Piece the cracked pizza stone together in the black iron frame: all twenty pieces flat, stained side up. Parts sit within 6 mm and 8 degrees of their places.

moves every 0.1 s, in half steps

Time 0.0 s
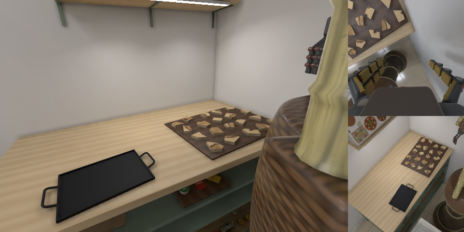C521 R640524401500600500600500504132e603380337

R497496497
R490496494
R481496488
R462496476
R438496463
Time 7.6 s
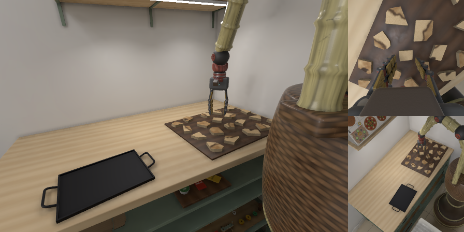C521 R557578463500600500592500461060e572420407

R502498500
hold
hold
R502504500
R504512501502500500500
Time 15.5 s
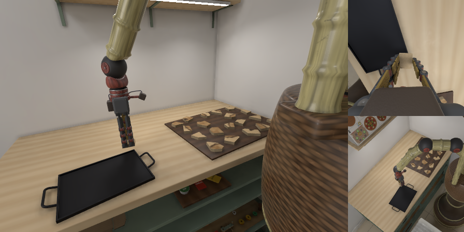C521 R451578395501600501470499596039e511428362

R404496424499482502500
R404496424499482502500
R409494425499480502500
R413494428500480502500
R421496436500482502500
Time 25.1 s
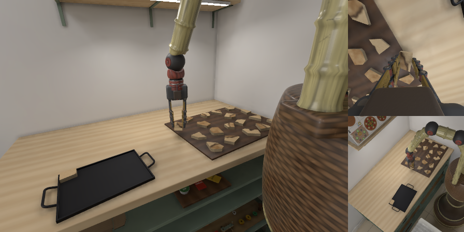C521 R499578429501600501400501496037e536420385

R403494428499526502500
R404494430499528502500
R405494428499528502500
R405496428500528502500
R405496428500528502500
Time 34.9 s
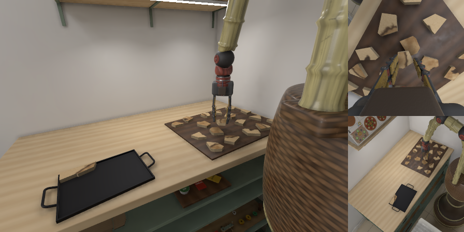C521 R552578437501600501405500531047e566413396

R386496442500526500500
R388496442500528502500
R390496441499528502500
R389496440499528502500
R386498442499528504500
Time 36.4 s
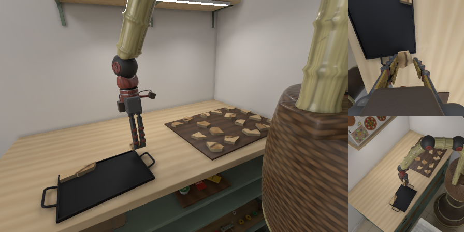C521 R458578391501600501455500589047e513424361

R409496453499528504500
R419498459501528504500
R430500465500526502500
R444506470500526502500
R458510477499520502500
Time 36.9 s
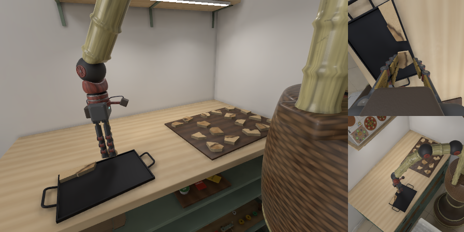C521 R438579381501600501477499597047e504433353

R472514484499512502500
R486514491500506502500
R497510497
R503502497
Re487510507
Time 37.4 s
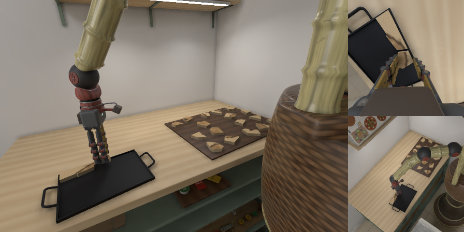C521 R432583378500600501486499599047e502437352

hold
hold
R501502498
R503504495500498500500
R503506495
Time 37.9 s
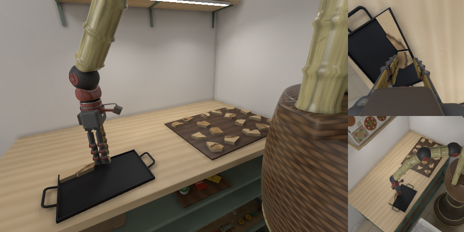C521 R432584378500600501485499599047e501438352

R501506498
R501506498
R499504496
R499504496
R500506498
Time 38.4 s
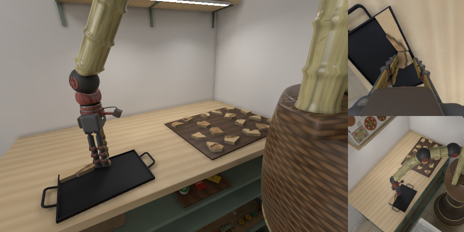C521 R432586378500600501485499599047e500440352

R502504500
R502502500
hold
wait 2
R503496497500500500510
R503496497500500500507
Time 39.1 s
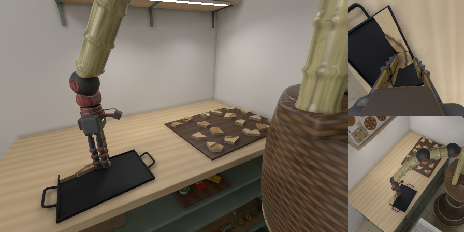C521 R431588378500600501485499599047e500441352

hold
R502496500
hold
hold
R503490497
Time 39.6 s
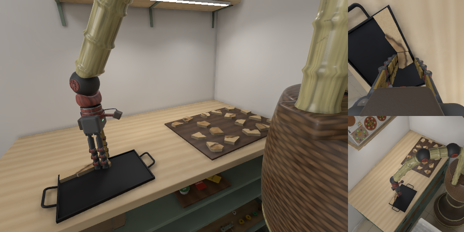C521 R431588378500600501485499599054e500441353

R503478497
R515464505500504500500
R541454517500512500500
R572456535500524500500
R600470549500536500500
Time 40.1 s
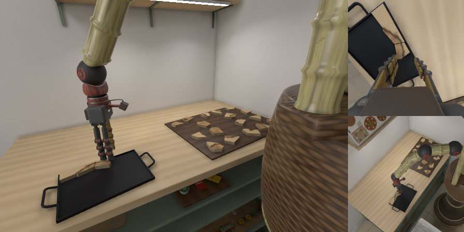C521 R440580382499600501494499600054e505431355

R616484555500544500500
R620490556500548500500
R618494557500550498500
R618496557500550498500
R620498556500548498500
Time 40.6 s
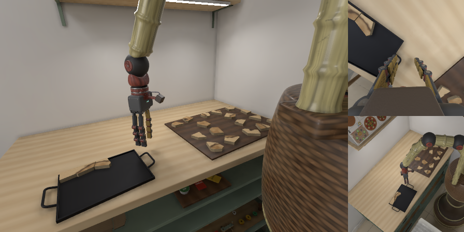C521 R471578398499600500538500592054e520420367

R620498558501548498500
R620496558501548498500
R620496556501548498500
R620496558500548498500
R620496558500548498500
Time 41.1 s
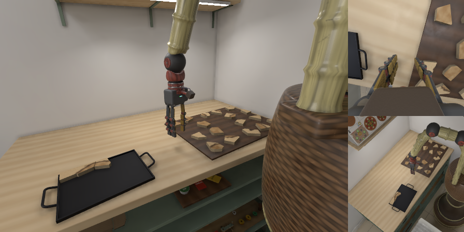C521 R504578414499600500575501566054e537415379

R620498558501548498500
R620498556501548498500
R618496557501548498500
R618496559501550498500
R620498558501550498500
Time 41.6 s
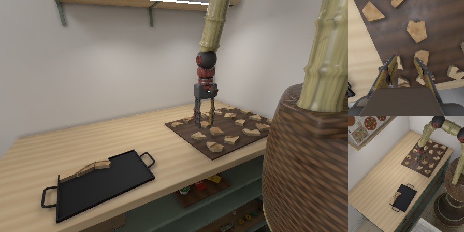C521 R533578428499600500595501530054e557413391

R620498558501548498500
R618496557501548498500
R614496556500548498500
R602496552500548498500
R591498547501548498500
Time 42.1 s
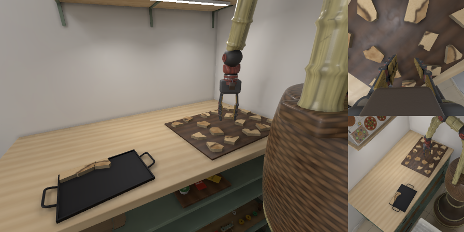C521 R567578445499600500598501480054e577414401

R581498539501548498500
R569500533501548498500
R556504528501540498500
R542508521501528498500
R528510514502516500500
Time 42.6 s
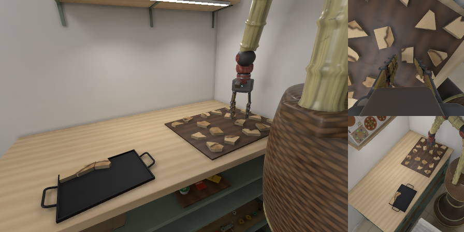C521 R584579454500600500583500444054e588417405

R513512503
R504508499
hold
hold
hold
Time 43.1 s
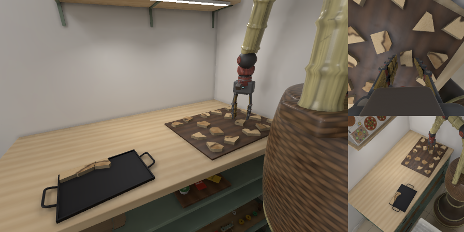C521 R586582455500600501581500442054e589419406

R501506498
R501514498
R501518498
R501518498500500500482
R503512495
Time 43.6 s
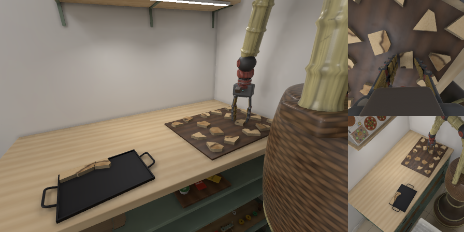C521 R586586455500600500581500442054e589422408

R501502498
hold
hold
hold
hold
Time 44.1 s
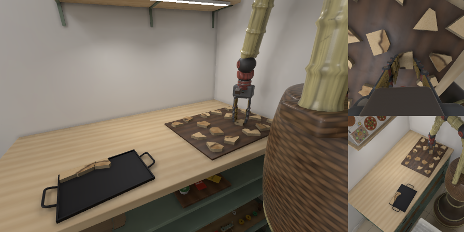C521 R585586454500600501581500442041e589423408

R502486500
R499472496500500500494
R480460486500492500500
R455458474500480500500
R423468462500464500500
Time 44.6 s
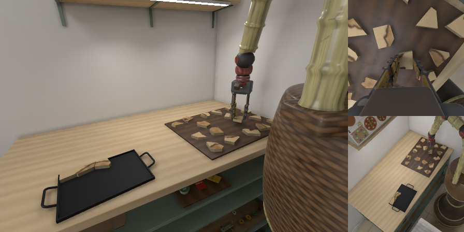C521 R581580452500600501585500448041e586417404

R402482449498452500500
R390492443498446500500
R390494443500444500500
R392496443499442502500
R392498443499442502500
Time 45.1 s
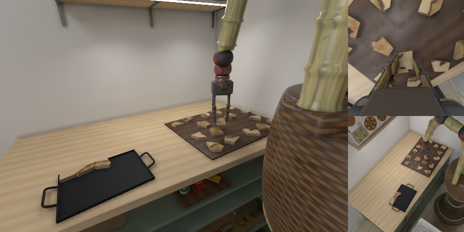C521 R551578438501600501600499495041e566413396

R391496445499444502500
R388496444499444502500
R388496444499442502500
R388498444499442502500
R389496446499444502500
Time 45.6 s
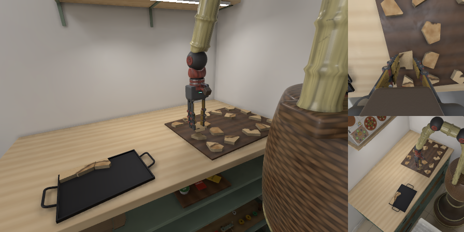C521 R521577423501600501588499547041e547414386

R390496443499444502500
R390498443499442502500
R390498443499442502500
R390496443499444502500
R388496444499444502500
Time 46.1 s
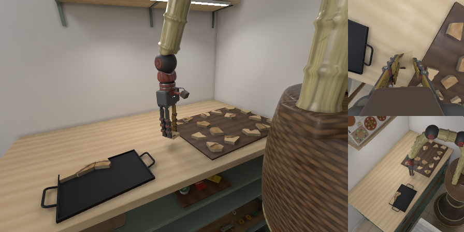C521 R490577408501600501552499585041e530417374

R388496444499442502500
R391496445500442502500
R395496446501444504500
R400498449499444502500
R410496455499442502500
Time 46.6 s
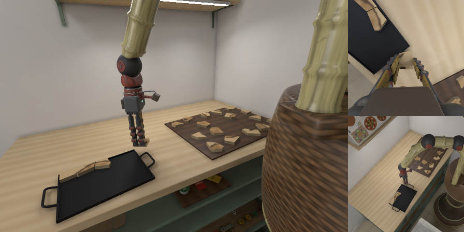C521 R463578395500600501506499600041e515423363

R421498459499442502500
R434500464499444502500
R446504471500448502500
R460510478500460502500
R474514484500474502500
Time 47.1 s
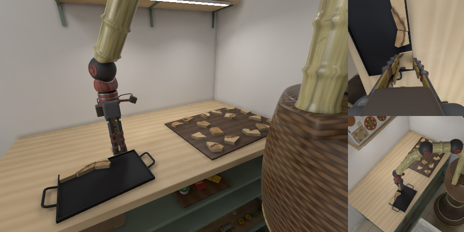C521 R444579386500600501456500590041e507431357

R488514491500488502500
R497508497
hold
R502496500
hold
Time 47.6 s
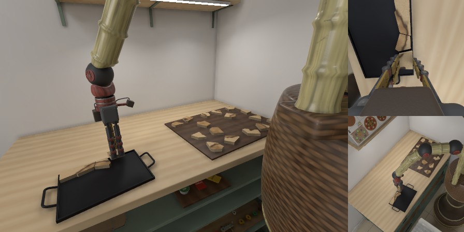C521 R441582385500600501449499586041e506433356

R501496498
hold
R501500498
R501502498
R501506498
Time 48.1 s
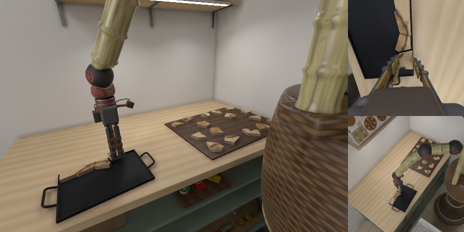C521 R441583384500600501449499586041e505434356

R501506498
R501506496
R500504492
R503506493
R503506497
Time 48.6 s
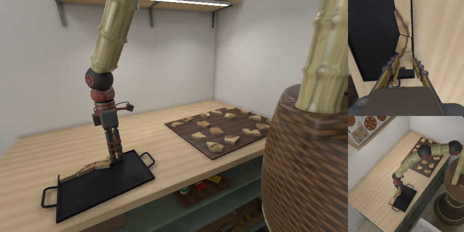C521 R441586384500600501449499586041e504436356

R502504500
R500502500
hold
Re488504503
hold
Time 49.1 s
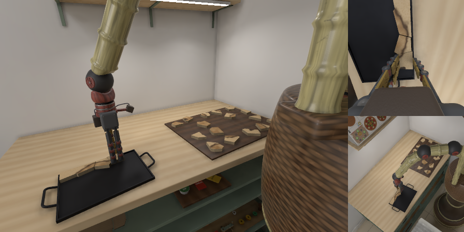C521 R440587384500600501449499586041e504437357

R503496497500498500500
hold
hold
R502496500500500500510
R502496500500500500507
hold
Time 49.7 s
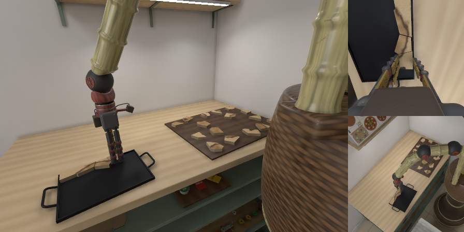C521 R441587384500600501448499586041e504437357

hold
hold
hold
R503494497
R501484498
R506472501500502500500
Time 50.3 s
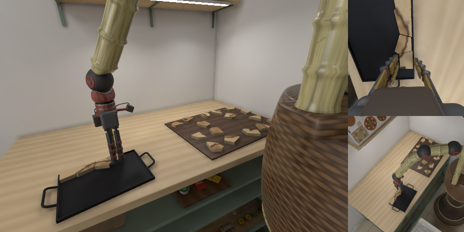C521 R441587384500600501448499586048e504436357

R526460514500510500500
R552458531500520500520
R579466549500534500500
R599480563500546500500
R607490570500552500500
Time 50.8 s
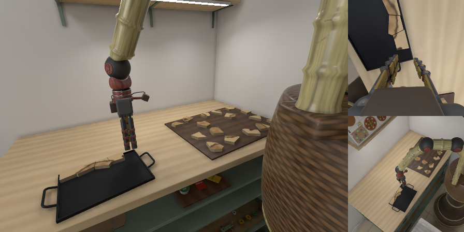C521 R453579392499600501466499594048e513425363

R607494570500554500500
R609496569500554498500
R609496569501554498500
R607496570501554498500
R609496569501554498500
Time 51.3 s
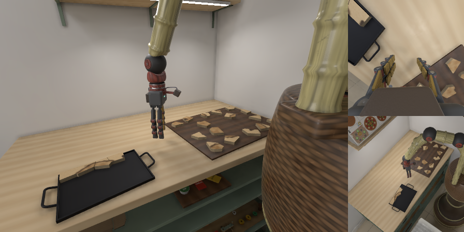C521 R485578414499600500522500598068e528419377

R609498569500554498500
R609498571500554500500
R607496572502554500500
R607496570501554498500
R608496567501554498500
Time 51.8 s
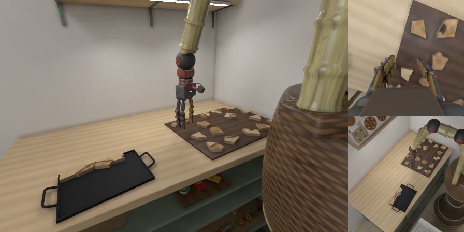C521 R514578434499600500567500574068e545418390

R609498569501554498500
R609496571501552498500
R607496572500552498500
R607496572500554498500
R607498570501554498500
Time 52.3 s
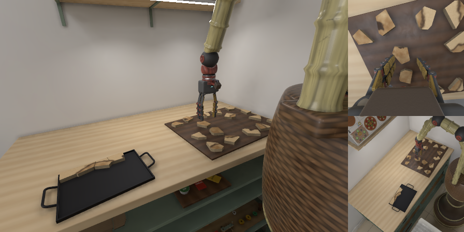C521 R544578453499600500595501532068e564419402

R604496568501554498500
R597496564501554498500
R587496558502554500500
R577498550502554500500
R567498542501552498500
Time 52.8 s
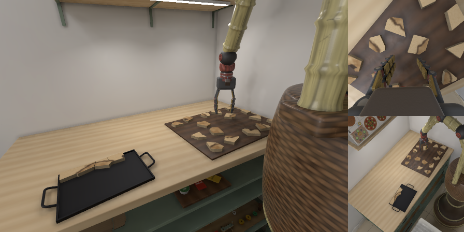C521 R569578470499600500598501481068e580423409

R556500536501550498500
R543506527501538498500
R531510519502524500500
R519512510500512500500
R507508503
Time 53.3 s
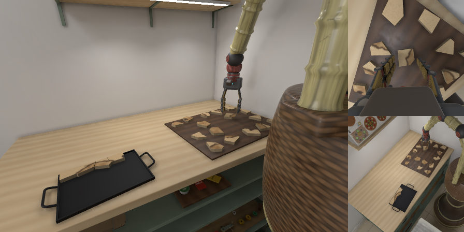C521 R579581477500600500588500452068e586428413

R502504500
R501500498502500500500
hold
hold
R503504497
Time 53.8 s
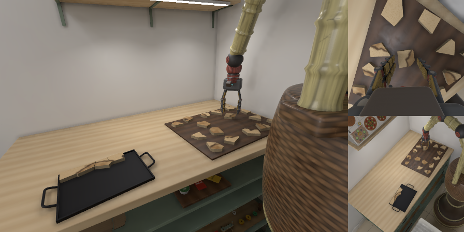C521 R579582477500600501587500451068e586428414

R503514495
R503520495
R501516498500500500482
R501510498
hold
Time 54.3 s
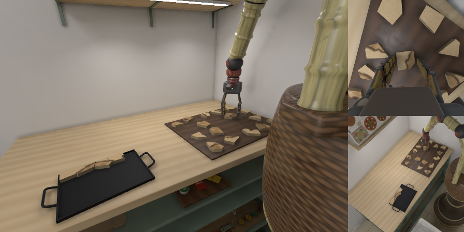C521 R579586477501600500587500451068e585432415

hold
hold
hold
R502498500
hold
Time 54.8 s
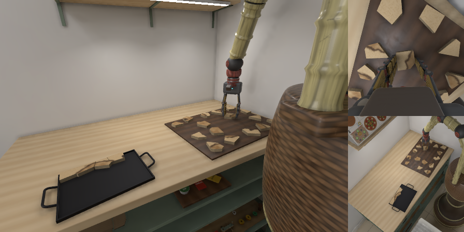C521 R579587477501600500587500451057e585432415

Re501504512
hold
hold
R501486498
R499472494
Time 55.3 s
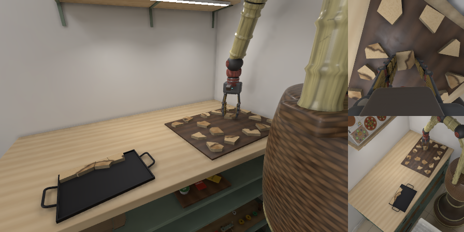C521 R579587477501600500587500451057e585431415

R481458482502498501500
R459456464500494500500
R431466442500488500500
R409480429498484500500
R402492422498482500500
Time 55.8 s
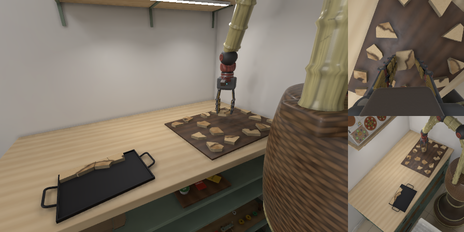C521 R565578466500600501591500459057e577421408

R400496423498482500500
R401496420498482500500
R401496420499482502500
R401496420500482502500
R401496420500482502500
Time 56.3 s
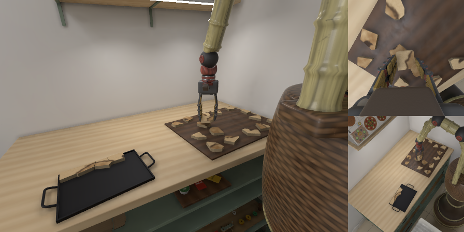C521 R537578445501600501597500475057e558416397

R399496421499482502500
R401498420498482500500
R399498421498482500500
R399496421499482502500
R400496423499482502500
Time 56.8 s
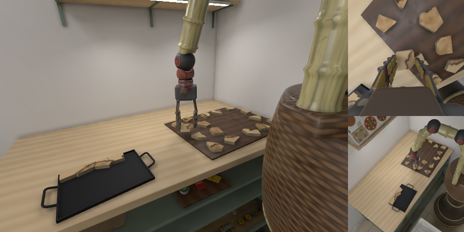C521 R509578424501600501600499492057e540416384

R399496421499482502500
R399496421499482502500
R399496421499482502500
R399496421499482502500
R399496421499482502500
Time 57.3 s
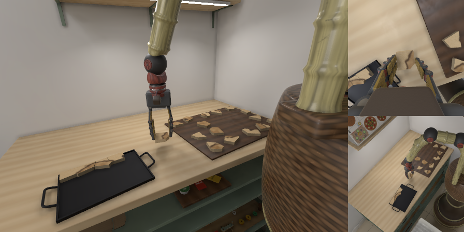C521 R482578402501600501600499509057e525418370

R399496421499482502500
R400496423499482502500
R400496423499482502500
R399496421499482502500
R397496421500482502500
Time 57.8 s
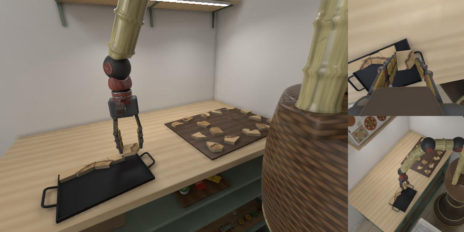C521 R454578381500600501597500525057e511423355

R399496421500482502500
R402494424499482502500
R409496429499482502500
R420496437499482502500
R429498443499482502500
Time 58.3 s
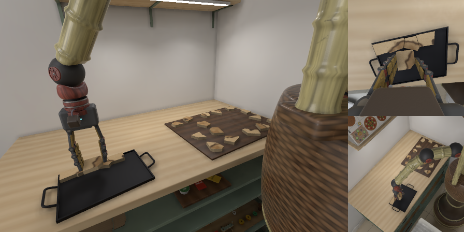C521 R428578362500600501591499542057e500433342

R440500452500482502500
R450504460500484502500
R464508469499488502500
R476512477499492502500
R489512486
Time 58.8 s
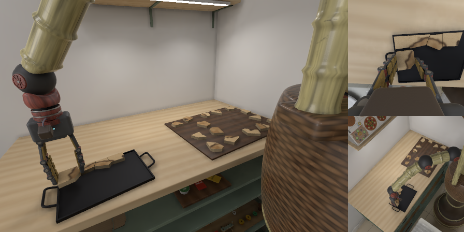C521 R415581352500600500585500553057e494442337

R497508495500498500500
R502502500
hold
hold
hold
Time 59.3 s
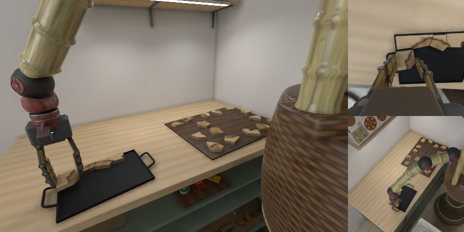C521 R414582352500600500584500554057e494444336

R502500500
R500506500
R502508500
R502506500
R502504501
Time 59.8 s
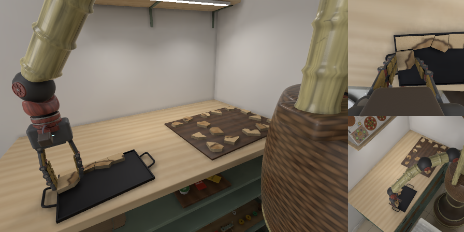C521 R414585352500600500584500554057e493446337

R503504503
R502502501
R502502500
R501500498
hold
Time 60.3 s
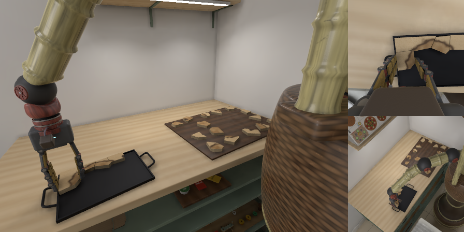C521 R414587353500600500584500554057e493448337

hold
hold
R504496499500500500510
R502496500500500500505
R501496498
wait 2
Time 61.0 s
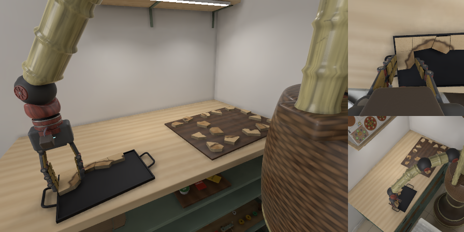C521 R414587353500600500584500554058e493448337

hold
R504490499
R504478499
R517466504
R543460517
